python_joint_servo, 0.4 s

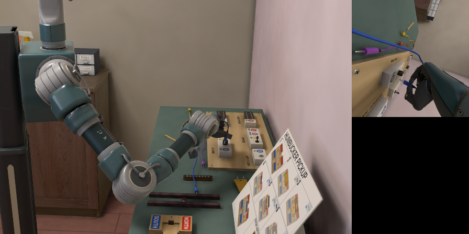R joints 36 33 -41 101 -113 39 87, 622 1 90, 87 23 -44, -26 97 -1, 0, tips 18 35 106, 19 54 109, 6 45 63, -10 43 56, -22 42 51. Torso joints 642. Base. Camera 98 -1476 713, 21 92 -34, 98 -22 2
arm.servo_j([0.626, 0.579, -0.722, 1.767, -1.972, 0.672, 1.514])
arm.gripper.move(0.000)
arm.move_thumb(0.018, 0.035, 0.106)
arm.move_index(0.019, 0.054, 0.109)
arm.move_middle(0.006, 0.045, 0.063)
arm.move_ring(-0.010, 0.043, 0.056)
arm.move_little(-0.022, 0.042, 0.051)
torso.move(0.642)
base.move(0.000, 0.000, 0.000)

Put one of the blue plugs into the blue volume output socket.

arm.servo_j([0.628, 0.579, -0.725, 1.760, -1.968, 0.668, 1.506])
arm.move_thumb(0.019, 0.047, 0.099)
arm.move_index(0.022, 0.041, 0.101)
arm.move_middle(0.006, 0.044, 0.062)
arm.move_ring(-0.011, 0.043, 0.055)
